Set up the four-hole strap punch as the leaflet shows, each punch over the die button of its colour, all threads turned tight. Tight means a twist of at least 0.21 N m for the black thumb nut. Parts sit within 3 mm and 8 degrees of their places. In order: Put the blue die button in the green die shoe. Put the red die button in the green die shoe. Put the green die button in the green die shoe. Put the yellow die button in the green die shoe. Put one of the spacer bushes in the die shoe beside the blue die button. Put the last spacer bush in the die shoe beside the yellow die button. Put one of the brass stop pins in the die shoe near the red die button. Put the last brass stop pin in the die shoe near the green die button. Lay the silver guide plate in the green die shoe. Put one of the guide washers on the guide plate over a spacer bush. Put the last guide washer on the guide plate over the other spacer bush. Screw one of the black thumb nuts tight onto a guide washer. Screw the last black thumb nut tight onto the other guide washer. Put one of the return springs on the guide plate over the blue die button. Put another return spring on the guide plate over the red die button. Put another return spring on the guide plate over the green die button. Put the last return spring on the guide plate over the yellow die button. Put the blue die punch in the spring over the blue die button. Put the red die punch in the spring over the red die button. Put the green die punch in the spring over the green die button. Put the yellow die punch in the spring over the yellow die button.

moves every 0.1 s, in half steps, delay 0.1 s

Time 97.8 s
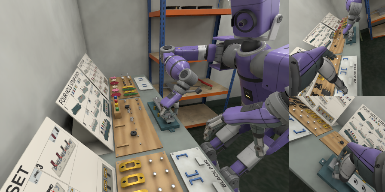C527 R529609403499600500408499460007t517531607i518562608m506544567r490542559e536547487 L558573324499600500575501433096t515512623i521394624m504394625r487393622e644545294

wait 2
Rt500501500i500499500
Rt500499500i500501500
hold
Rt500497500i500503500
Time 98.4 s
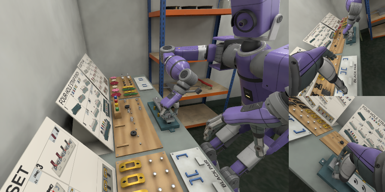C527 R529609403499600500408499460007t517531606i518562608m506544567r490542559e536547487 L558573324499600500575501433096t515512623i521394624m504394625r487393622e644545294

Rt500496501i500503500
Rt499495500i499505500
Rt499495501i499505500
Rt500496500i500503500
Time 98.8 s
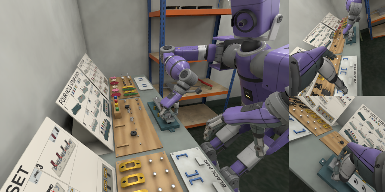C527 R529609403499600500408499460013t517527606i518566607m506544567r490542559e536547487 L558573324499600500575501433096t515512623i521394624m504394625r487393622e644545294

Ri500501500
R500498500
R500484500m500500507r500498507
R498466504t501502500i500498500m500500506r500498506e501474506
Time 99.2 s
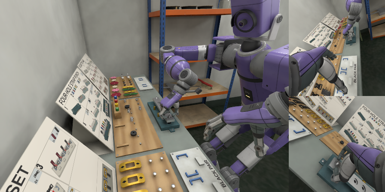C527 R529609403499600500408499460017t517524606i518568607m506544567r490542559e536547487 L558573324499600500575501433096t515512623i521394624m504394625r487393622e644545294

R483462526t500502500i499499500m500500506e509466531
R464470553t500501500i499501500r500500502
R450484575500502498500i500502500
R440492588500504498500t500499500i500502500
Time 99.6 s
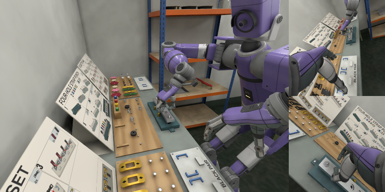C527 R524602411499600500408499461016t517525606i517568607m506544574r490540566e538541493 L558573324499600500575501433096t515512623i521394624m504394625r487393622e644546294

R438500592500506500500
R436500592500508500500
R438500592500508500500
R438500590500506500500e544494555
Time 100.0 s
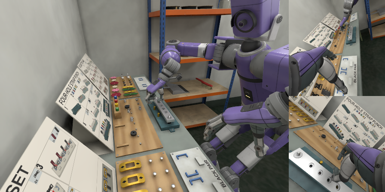C527 R510601431500600500406500465017t517524606i517569607m506544574r490540566e548541512 L558573324499600500575501433096t515512623i521394624m504394625r487393622e644546294

R438500590500506500500e543494549
R438500590500508500500e540498542
R438502592500508500500e535500534
R438502592500508500500
